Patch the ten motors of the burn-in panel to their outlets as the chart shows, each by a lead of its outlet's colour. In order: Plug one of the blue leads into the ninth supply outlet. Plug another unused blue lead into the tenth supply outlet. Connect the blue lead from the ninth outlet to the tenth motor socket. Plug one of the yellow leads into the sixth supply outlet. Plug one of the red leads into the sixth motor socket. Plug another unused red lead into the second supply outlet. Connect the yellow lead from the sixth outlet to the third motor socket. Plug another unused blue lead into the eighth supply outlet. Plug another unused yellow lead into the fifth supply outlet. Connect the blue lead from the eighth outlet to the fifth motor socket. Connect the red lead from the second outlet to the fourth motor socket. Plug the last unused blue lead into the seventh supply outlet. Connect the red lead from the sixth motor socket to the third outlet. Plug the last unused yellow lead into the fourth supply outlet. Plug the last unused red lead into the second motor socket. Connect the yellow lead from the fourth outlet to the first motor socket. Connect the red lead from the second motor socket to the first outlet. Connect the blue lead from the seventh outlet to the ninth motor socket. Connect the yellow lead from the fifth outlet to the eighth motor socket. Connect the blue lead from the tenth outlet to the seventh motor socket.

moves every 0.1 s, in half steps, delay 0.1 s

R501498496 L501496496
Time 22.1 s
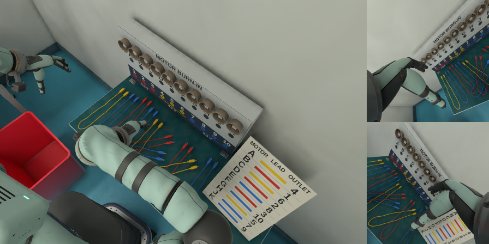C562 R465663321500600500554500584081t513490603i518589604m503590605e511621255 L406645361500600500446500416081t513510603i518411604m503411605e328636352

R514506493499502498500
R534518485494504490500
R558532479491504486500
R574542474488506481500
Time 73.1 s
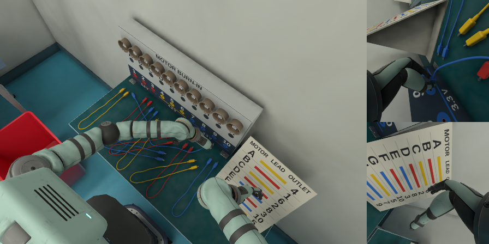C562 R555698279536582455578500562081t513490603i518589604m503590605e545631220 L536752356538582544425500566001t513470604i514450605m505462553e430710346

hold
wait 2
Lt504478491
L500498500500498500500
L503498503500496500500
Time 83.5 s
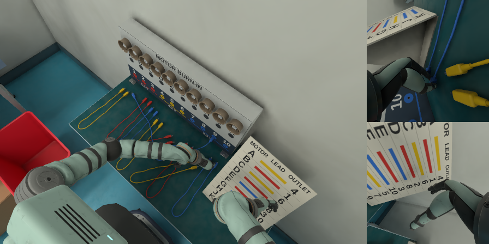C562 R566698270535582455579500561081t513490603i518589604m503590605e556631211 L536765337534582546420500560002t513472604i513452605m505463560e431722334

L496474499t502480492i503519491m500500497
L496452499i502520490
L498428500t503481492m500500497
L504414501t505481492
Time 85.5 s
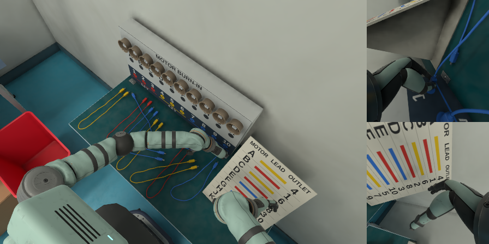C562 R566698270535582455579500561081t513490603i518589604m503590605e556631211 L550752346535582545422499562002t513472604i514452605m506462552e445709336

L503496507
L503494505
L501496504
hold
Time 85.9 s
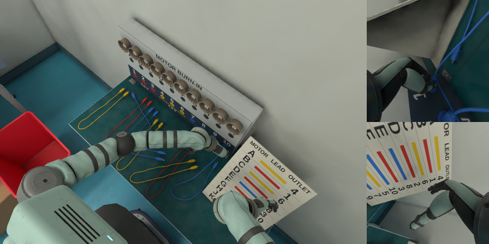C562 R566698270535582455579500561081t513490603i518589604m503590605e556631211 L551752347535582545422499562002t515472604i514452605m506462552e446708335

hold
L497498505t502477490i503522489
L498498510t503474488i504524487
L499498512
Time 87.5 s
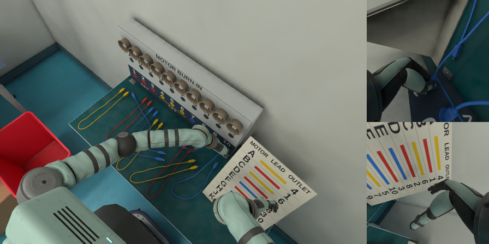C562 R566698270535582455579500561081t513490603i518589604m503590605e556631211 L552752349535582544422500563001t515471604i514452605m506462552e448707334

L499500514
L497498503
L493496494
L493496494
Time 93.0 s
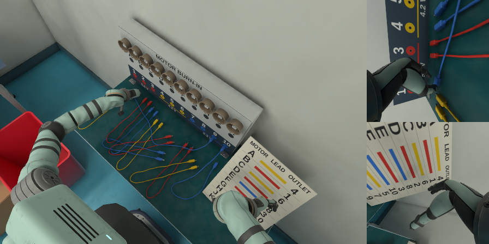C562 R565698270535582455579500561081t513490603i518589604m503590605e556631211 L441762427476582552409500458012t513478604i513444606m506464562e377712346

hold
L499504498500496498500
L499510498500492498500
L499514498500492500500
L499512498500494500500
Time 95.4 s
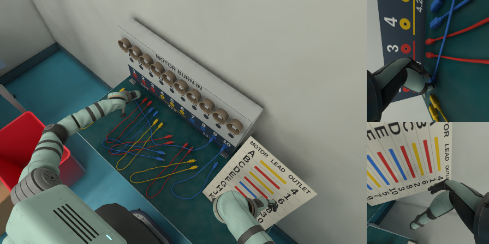C562 R565698270535582455579500561081t513490603i518589604m503590605e556631211 L440766427473582550412500452001t513472604i514452605m506464560e379715345

Lm500500497
hold
L500482498t503481492i502519491m500500497
L500456498t504479491i503521490
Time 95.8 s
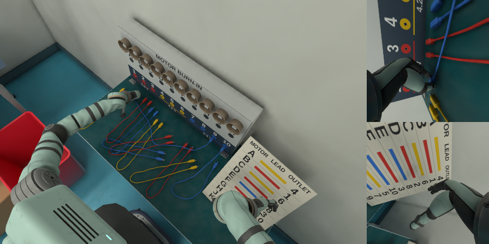C562 R565698270535582455579500561081t513490603i518589604m503590605e556631211 L440766426473582550412500452001t512471604i515451605m506464556e379715345

L507430487502502500500m500500498
L521414470502506500500t504479491m500499498
L533414454500510500500
L544422443498514500500
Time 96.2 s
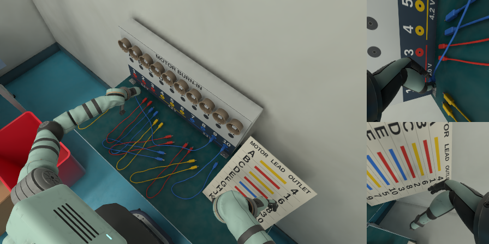C562 R565698270535582455579500561081t513490603i518589604m503590605e556631211 L443752424474582552411501454001t512471604i513451605m506463553e375710347

L553430434500516500500
L553432432500516500500
L553430432498516500500
L553432430498516500500
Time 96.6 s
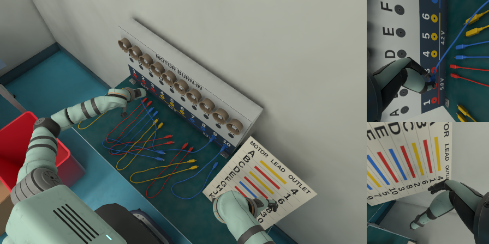C562 R565698270535582455579500561081t513490603i518589604m503590605e556631211 L453737410480582554407501464001t513471604i513451605m506463553e374706348

L553432430500516500500
L553432432500516500500
L555430433498516500500
L555430431498516500500
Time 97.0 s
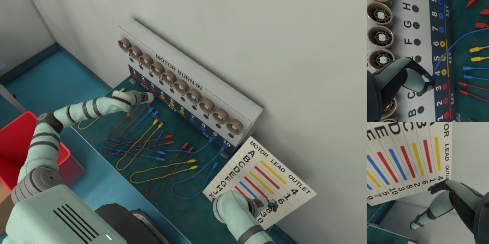C562 R565698270535582455579500561081t513490603i518589604m503590605e556631211 L465722396487581557403501476001t513471604i513451605m506463553e378702352

L553432430500516502500
L553432432500516500500
L553430432498516500500
L551430434498516500500
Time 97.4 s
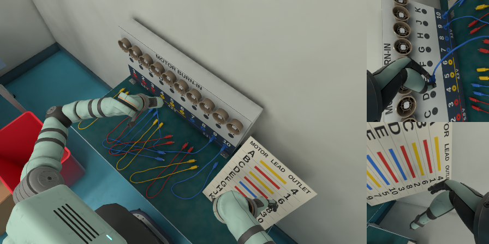C562 R565698270535582455579500561081t513490603i518589604m503590605e556631211 L477708381493581558401500488001t513471604i513451605m506463553e389697357

L553432434500516500500e569470514
L553432432500516500500e573468511
L551432432498516500500e572460507
L551432432498516500500e573456503
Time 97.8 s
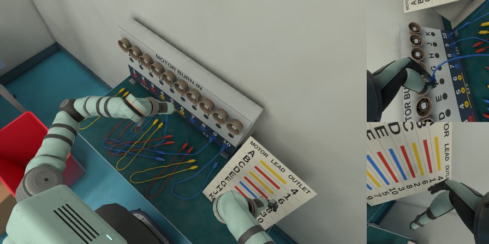C562 R565698270535582455579500561081t513490603i518589604m503590605e556631211 L489693366500582558400500500001t513471604i513451605m506463553e404689360

L551430434500516500500
L551432434500516498500
L551432434499516498500
L551432434498516500500
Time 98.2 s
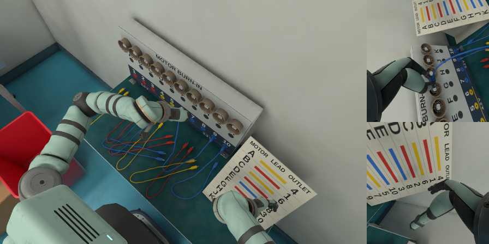C562 R566698270535582455579500561081t513490603i518589604m503590605e556631211 L501679351507582557401500512001t513471604i513451605m506463553e419678360

L551432434500516500500e573452476
L551432434500516498500e573458470
L554438435499518496500
L560450436499520496500
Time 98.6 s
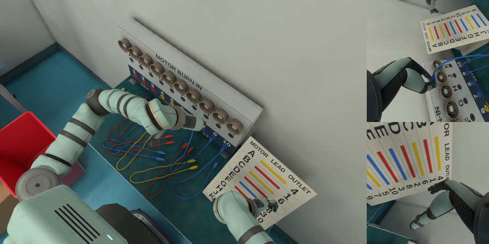C562 R566698270535582455579500561081t513490603i518589604m503590605e556631211 L513664337513582556403500524001t513471604i513451605m506463553e435666355

L561482451499522494500
L558526471496526489500
L548558497495524486500
L533576516495518486500
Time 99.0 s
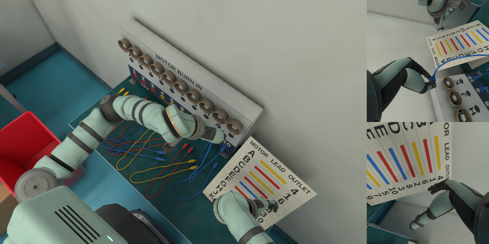C562 R566698270535582455579500561081t513490603i518589604m503590605e556631211 L527661325526582551408504540001t513471604i513451605m506463553e447667348

L521582525495514486500e486602497
L517582525495512488500
L517580525495512488500
L517580525496510489500
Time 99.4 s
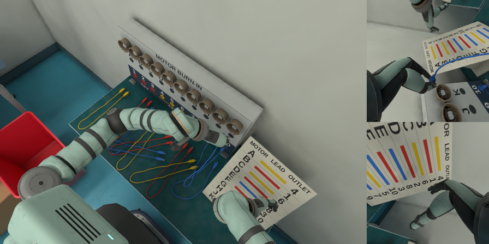C562 R566698270535582455579500561081t513490603i518589604m503590605e556631211 L535679330538581544414514550001t513471604i513451605m506463553e445687347

L516580526496510491500
L518582527494512490500
L519580525494512490500
L517580525494512490500
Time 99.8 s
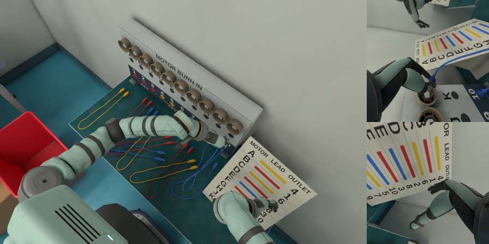C562 R566698270535582455579500561081t513490603i518589604m503590605e556631211 L540697335548580537420522556001t513471604i513451605m506463553e439702345

L516578526494510492500
L520574527494510492500e497534477
L522560528496508493500
L520542527
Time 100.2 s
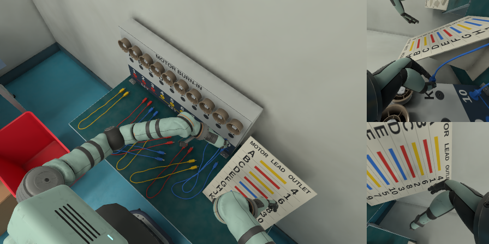C562 R566698270535582455579500561081t513490603i518589604m503590605e556631211 L545715341555578528427529562001t513471604i513451605m506463553e436711341

L514522520
L506504510
L500496500
hold
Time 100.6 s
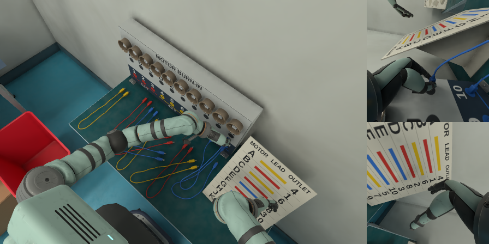C562 R566698270535582455579500561081t513490603i518589604m503590605e556631211 L549722346557578527428531562001t513471604i513451605m506463553e439712339

hold
hold
hold
L496496501
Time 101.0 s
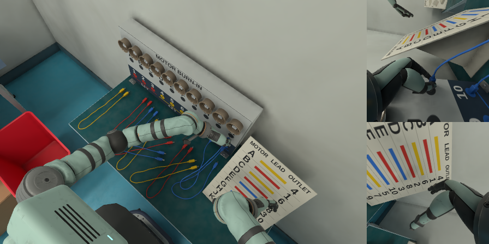C562 R566698270535582455579500561081t513490603i518589604m503590605e556631211 L549722345557578527428531562001t513471604i513451605m506463553e439712339

hold
hold
hold
hold
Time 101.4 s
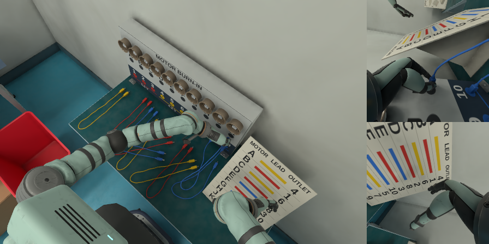C562 R566698270535582455579500561081t513490603i518589604m503590605e556631211 L548722346557578527428531562001t513471604i513451605m506463553e438712339

hold
L498500501500502500500
L501502502500504498500
L501500502
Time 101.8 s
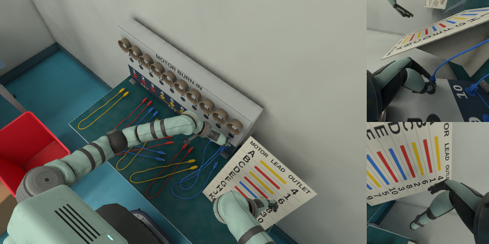C562 R566698270535582455579500561081t513490603i518589604m503590605e556631211 L548722346557578527428531563001t513471604i513451605m506463553e438712339

L500498502
L501496502
L501496504
L501496504
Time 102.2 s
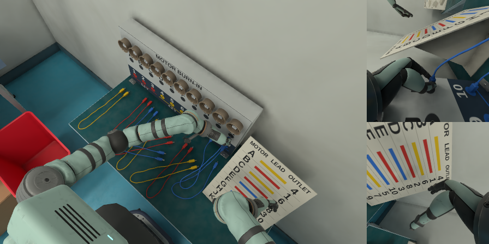C562 R566698270535582455579500561081t513490603i518589604m503590605e556631211 L550722347558577526429531564001t513471604i513451605m506463553e439711338

L501496504
L501498504t501478491i504521491
hold
hold
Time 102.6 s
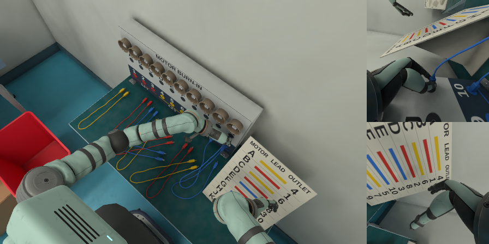C562 R566698270535582455579500561081t513490603i518589604m503590605e556631211 L550722347558577526429531564001t514471604i513451605m506463553e440711338

hold
hold
hold
hold
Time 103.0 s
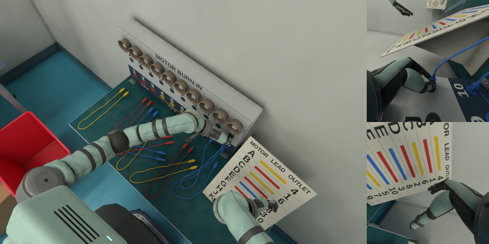C562 R566698270535582455579500561081t513490603i518589604m503590605e556631211 L550722347558577526429531564001t514470604i513451605m506463553e440711338

hold
L499496504t501476489i505525488
L501496506t501474487i505527486
L500498508
L500498508i505527485
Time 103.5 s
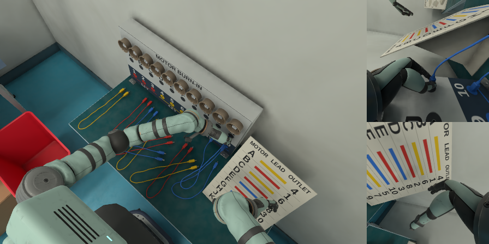C562 R566698270535582455579500561081t513490603i518589604m503590605e556631211 L550722348558577526430531564001t514470604i514451605m506463553e440711338

L500498508t501474487
hold
hold
hold
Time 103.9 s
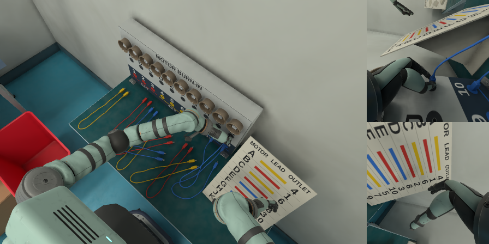C562 R565698270535582455579500561081t513490603i518589604m503590605e556631211 L550722348558577526430531564001t514470604i514451605m506463553e441710338

hold
hold
hold
L501500504
L503502505
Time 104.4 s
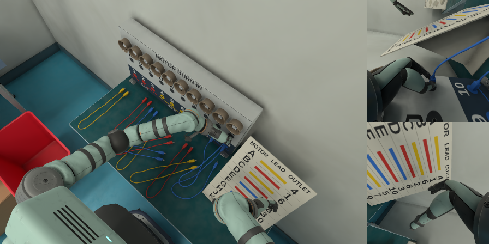C562 R566698270535582455579500561081t513490603i518589604m503590605e556631211 L550722348558577526430531564001t514470604i514451605m506463553e441710338

L504502507
L505500512
L507500514
L509500514
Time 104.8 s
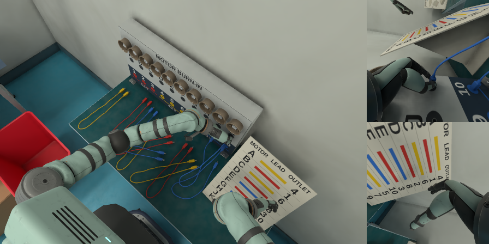C562 R565698270535582455579500561081t513490603i518589604m503590605e556631211 L551722349558577526430531564001t514470604i514451605m506463553e441710338

L506500510
L502500509t502474487
L496498501
L491498494
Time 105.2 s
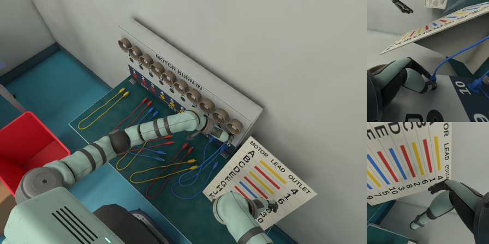C562 R565698270535582455579500561081t513490603i518589604m503590605e556631211 L551722349558577526430531564001t515470604i514451605m506463553e442709338

L491498494
hold
hold
hold
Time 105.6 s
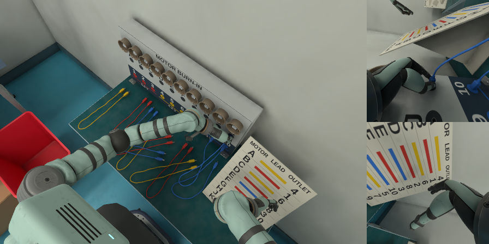C562 R566698270535582455579500561081t513490603i518589604m503590605e556631211 L551722349558577526429531563001t513470604i514451605m506463553e441710339

hold
hold
hold
hold
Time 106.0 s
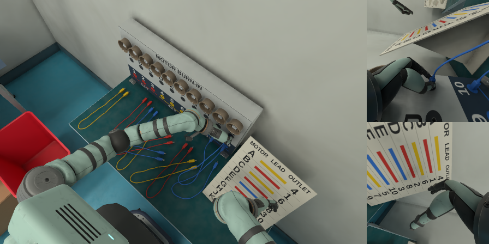C562 R566698270535582455579500561081t513490603i518589604m503590605e556631211 L551722349558577526429531563001t512470604i514451605m506463553e440710338

hold
Lt503483494i502517493
Lt500497499i500503499
Lt500501500i501499500
Lt501501500i501499500
Lt501502500i501499500
Lt501502500i500498500
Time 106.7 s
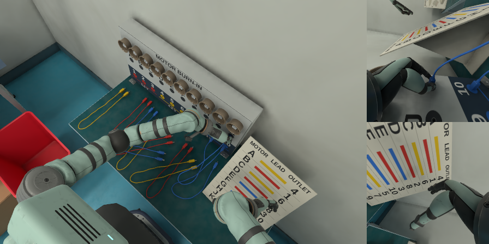C562 R566698270535582455579500561081t513490603i518589604m503590605e555631211 L551722348558577526429531564004t512473604i514449606m506463553e440710338

Lt500505500i499495500m500501503
Lt500504500m500501506
Lm500501507
Lm500500502
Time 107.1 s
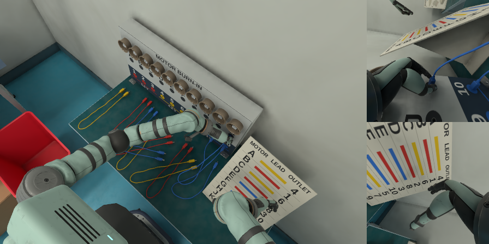C562 R566698270535582455579500561081t513490603i518589604m503590605e556631211 L550722348558577526429531564010t512477604i513444606m506464557e440710338

L493490496m500500502
L480474489m499500502
L462468485m499499503
L444482487501500502500m500500502
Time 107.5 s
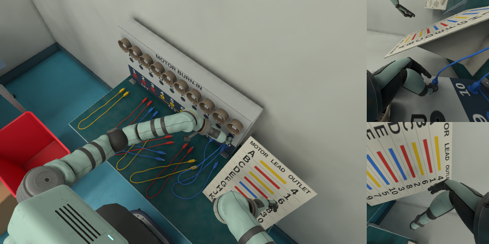C562 R566698270535582455579500561081t513490603i518589604m503590605e556631211 L548719347558577526429531564011t512477604i513444606m505464560e439711340

L428502499503500505500m500500502
L418524524504498507500
L416540542506498510500
L417546548508498510500
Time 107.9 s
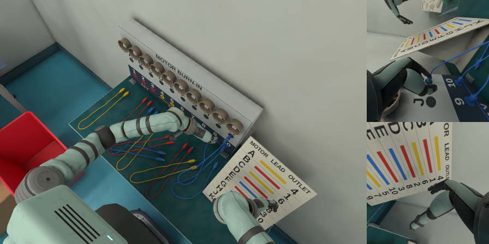C562 R566698270535582455579500561081t513490603i518589604m503590605e556631211 L532722350554579530427526563011t512477604i513443606m505464562e426714344

L417544548506498510500e431518506
L415544548506498510500
L415544548508496510500
L417544546506496510500
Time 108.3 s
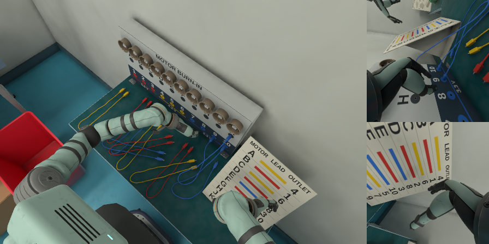C562 R566698270535582455579500561081t513490603i518589604m503590605e556631211 L514732361548580535425517563011t512477604i513443606m505464562e410718346

L417544546506498510500
L417544546508498510500
L417542546508496510500
L417544546506496510500
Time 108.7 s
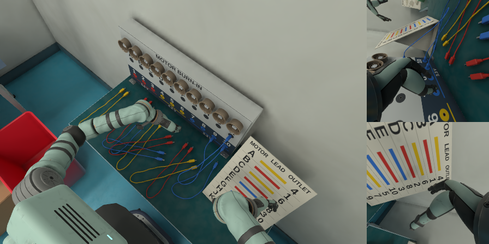C562 R565698270535582455579500561081t513490603i518589604m503590605e556631211 L495743372542581541422509562011t512477604i513443606m505464562e394719346

L420546545506498508500e454504485
L427550540506498508500e463508483
L443554532504498507500e477512484
L470554515503498505500
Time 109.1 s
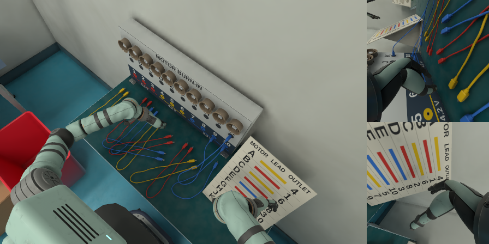C562 R565698270535582455579500561081t513490603i518589604m503590605e556631211 L479754382536582545421502561011t512477604i513443606m505464562e383719343

L493542503
L500520498
hold
hold
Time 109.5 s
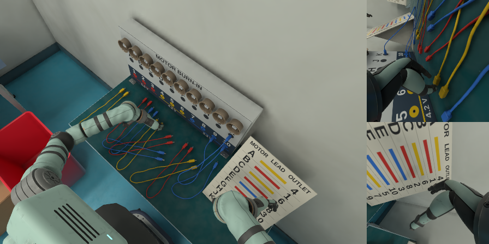C562 R566698270535582455579500561081t513490603i518589604m503590605e556631211 L476762383535582546421500561011t512477604i513443606m505464562e382722340

L500504498
L500512498
L500514498500498500500
L502512499
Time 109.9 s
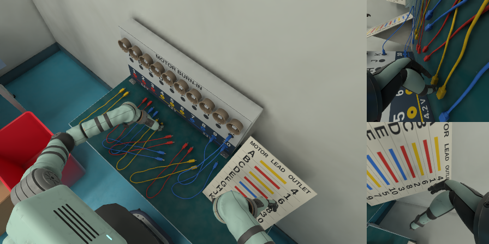C562 R565698270535582455579500561081t513490603i518589604m503590605e556631211 L477764383535582546420500560011t512477604i513443606m505464562e383723340

L500506498
hold
Lt501501501
hold
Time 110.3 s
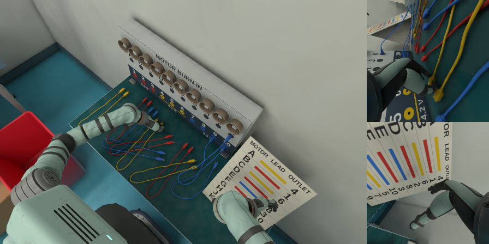C562 R565698270535582455579500561081t513490603i518589604m503590605e556631211 L477766383535582546420500560011t512477604i513443606m505464562e384724339

Li500500499
hold
Lt500497500i500503500
L500496498t500494500i500503501
L500494498i500504500
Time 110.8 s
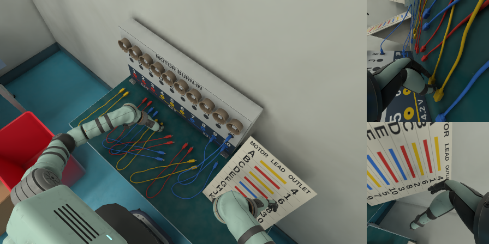C562 R565698270535582455579500561081t513490603i518589604m503590605e556631211 L477766383535582546420500560010t512477605i513445605m505464562e383724339

Lt500494500i500506500
Lt500494500i500506500
Lt500494500i500506500
Lt501494498i501506498
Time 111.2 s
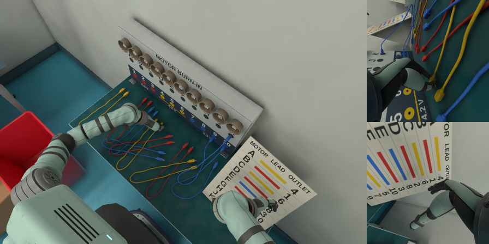C562 R565698270535582455579500561081t513490603i518589604m503590605e556631211 L477765383535582546420500560003t513472605i513449606m505464562e384724339

Lt501488495i502511495m500500498
Lt502483493i503516493m500500497
hold
Lt502483494i503516494m500500497
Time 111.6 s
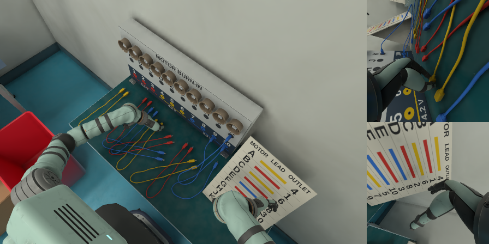C562 R565698270535582455579500561081t513490603i518589604m503590605e556631211 L477765383535582546420500560001t513470605i513450605m505464560e384724339

hold
L499484498t502478491i503521491m500500497
L499458498t502477490i503522490
L502430499t503478490i503523489m500500497
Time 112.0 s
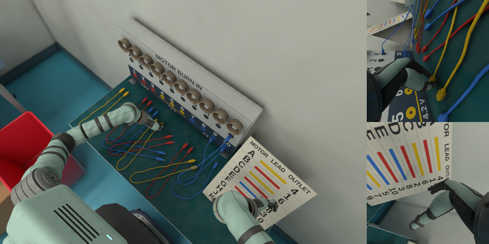C562 R565698270535582455579500561081t513490603i518589604m503590605e556631211 L477763383535582546420500560000t512470604i515450606m505464557e383723340

L506408499
L524410502500504500500
L560436508500508500500t505478490i504522490m500499498
L579474513500510500500
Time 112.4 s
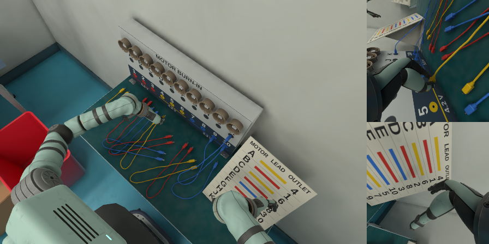C562 R565698270535582455579500561081t513490603i518589604m503590605e556631211 L481746384535582546421500561000t511470604i513450605m505463555e383716346

L573512513500510500500
L556534513
L537534519
L518524519
